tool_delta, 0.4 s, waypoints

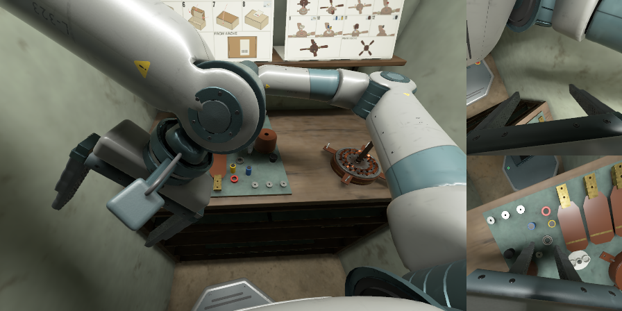R 37 450 468, 1 100 0, -90 1 43, 51. L -188 263 108, -70 70 -12, -71 -68 16, 128. Base. Camera 553, 0 73 68, 100 0 0

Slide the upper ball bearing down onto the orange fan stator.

R502511575499500500500 L500500500 B500500500
